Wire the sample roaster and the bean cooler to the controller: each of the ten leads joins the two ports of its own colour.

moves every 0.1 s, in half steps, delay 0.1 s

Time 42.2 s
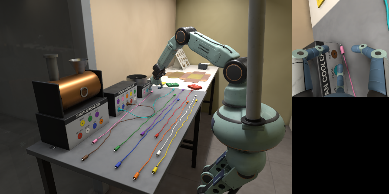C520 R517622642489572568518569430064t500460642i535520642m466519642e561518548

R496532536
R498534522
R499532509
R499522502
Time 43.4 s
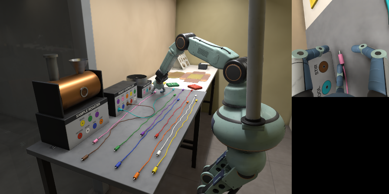C520 R525631644489572568518569430065t500460642i535520642m464519642e563520551

R502468489493518500500t500502498i495497493m506498493
R488464482492520502500t500510494i489494491m511494491
R481472474491520503500t500512491i490494492m511494492
R479480470489522502500i491495496m509495496
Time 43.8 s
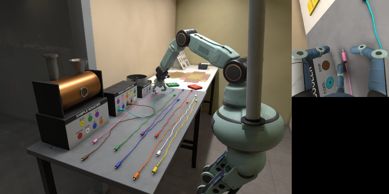C520 R525625641496575566508566425048t500466638i527516635m472516635e562515547

R478488467489522502500i490494499m509495499
R477492466491520503500t500502499i495498500m505497500
R479496470492518502500t500503500i496498500m504497500
R487498480494512501500t500506500i497498500m503498500
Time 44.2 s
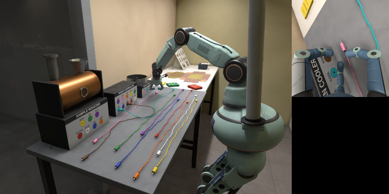C520 R521623633504580560494560421030t500473633i518511633m481511633e558515543

R494500491497506501500t500506500
Rt500505500m502499500
Rt500502500
Rt500501499i497498498m504498498
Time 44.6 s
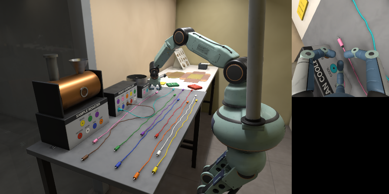C520 R519622631506581558491559420021t500480633i516509633m484509633e557515543

Rt500502500i500501500m501500500
Ri501501500
Ri501501501m499501501
R501504503500502500500
R503524521500508500500m499500500
R504544538500512500500
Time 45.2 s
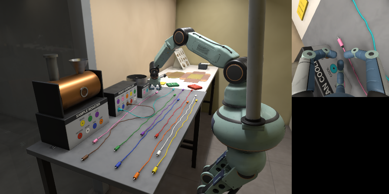C520 R519623632507581558490559420020t500482633i516509633m485509633e557518544

R505552537500510500500
R504546527
R503534514
R501522506t500505500i496497500m504498500
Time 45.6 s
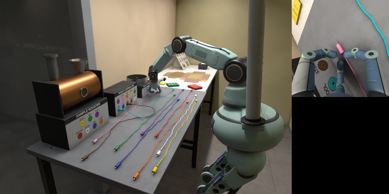C520 R521634639511581558485559420020t500482633i515509633m485509633e556529549

R499512502
R499508502t500505500i495497500m505498500
Rt500499500i495498500m505497500
R500508500t500499500i499500500m504497500
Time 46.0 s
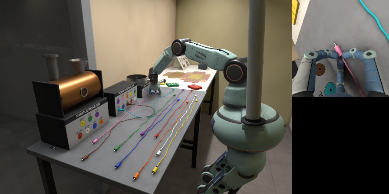C520 R521635639511581558485559421012t500486633i513507634m489507633e556530549

Ri500501499m505497500
Rm505497500
Rt500503498i494499497m503499497
Rt500504498i492498497m504498496
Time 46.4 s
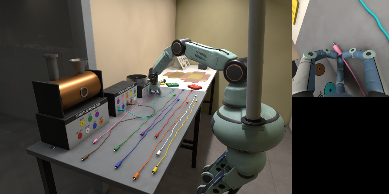C520 R520636639511581558485559420009t500484633i513505633m493504634e556530549

R500502500t500504498
R499484497i494498497
R499464497502496501500t500503499i494497496m505498496
R502454494506484499500t500503499i493497496m506498495
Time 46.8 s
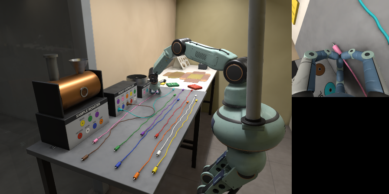C520 R521633639510581558486559420005t500488631i509505632m492503632e556527548

R504454491507472497500t500503499i492497496m507498495
R506454487505466496500t500503499i492497495m508498495
R507456481503464495500t500503499i491497494m510497494
R509460475500462496500t500503499i491496494
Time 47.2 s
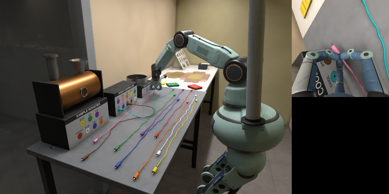C520 R521623637499578562504562422002t500491630i509503632m492502632e561514545

R509464470498462496500i490496494m511497493
R508468465497460498500
R508474462495462497500t500503498
R508482458495462497500t500504498
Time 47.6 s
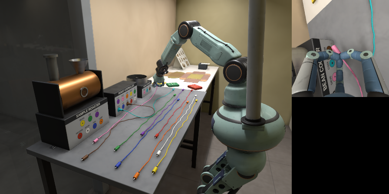C520 R522616630484579559527561426001t500491630i508503632m492502633e567502542

R508490455495462497500
R507498452494462498500
R501506453496462500500m511496492
R497516457497462501500
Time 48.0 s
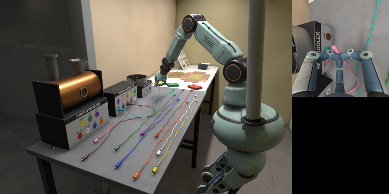C520 R523613621470582549549557434001t500491630i508503633m492502633e571496540

R491524463498462503500
R484530473498462503500
R476532482498462503500
R472534492498460506500
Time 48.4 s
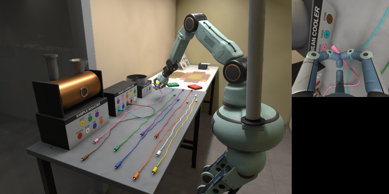C520 R520619613456582537565557450001t500491630i508503633m492502633e572499543

R471532500498462506500
R470528509501462506500
R469524511501464506500
R477518509500470504500
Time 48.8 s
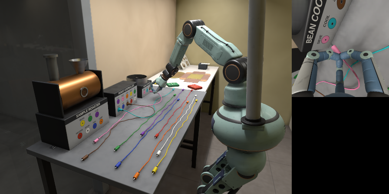C520 R514625613446580524573560467001t500491630i508503633m492502633e572506548

R486512507501478503500
R492506505502488501500
R493502503502496501500
hold
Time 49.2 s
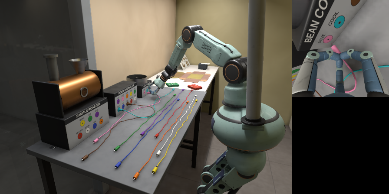C520 R510628614441579515577561481001t500491630i508503633m492502633e571512552

R496500502
hold
hold
hold
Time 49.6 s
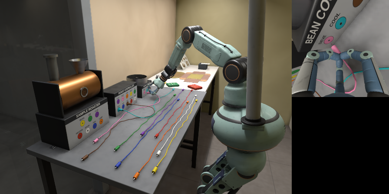C520 R509628615440579515576561481001t500491630i508503633m492502633e571513552

R493498503501502503500
R486498507502506504500
R485498509
R486498507
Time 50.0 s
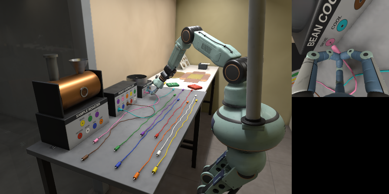C520 R507627616440578517575563479001t500491630i508503633m492502633e570513552

R486500507
R482500510
R475498513i490495493
R474498512
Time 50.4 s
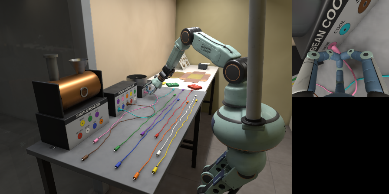C520 R504627618440578517575563479001t500493630i508505632m492504633e569515552

R475500510i490494493
Rm512493492
R491502503t500501500
R504500498
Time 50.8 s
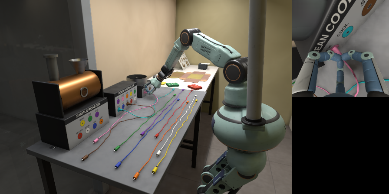C520 R503627618440578517575563479001t500494629i507506632m491505633e569516552

R507500497
R507500497
Rm513495491
Rt500503498i490495492
